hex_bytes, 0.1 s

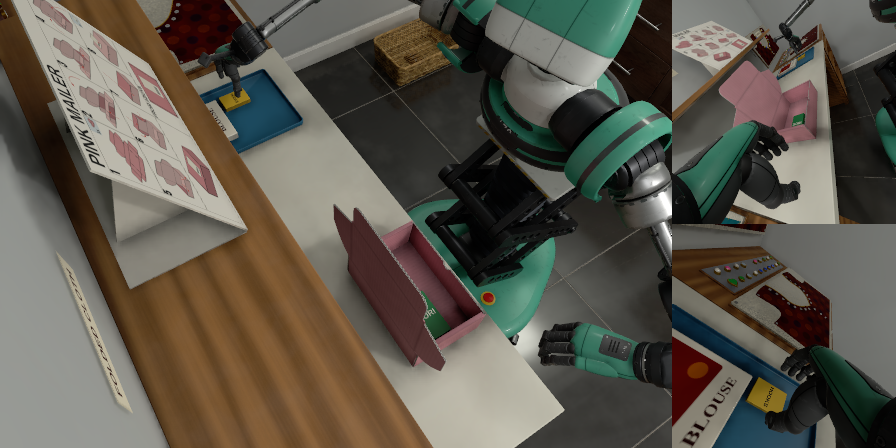R -256 1011 1015, -6 100 -4, -53 0 85, 63, tips 15 8 125, 21 86 126, 4 86 125, -13 85 122, -27 86 110. L 405 916 292, -16 98 8, 85 18 -49, 47, tips 15 -16 124, 21 -78 125, 4 -78 125, -13 -78 121, -28 -81 109. Base. Camera 1884, 1 86 51, 100 -1 0

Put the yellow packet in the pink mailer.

7EB7FE8B08008008005DC8008008008008137F380080D80080080080080080080080080080080080080082F800800800800800800800800800800800800800800800800800800
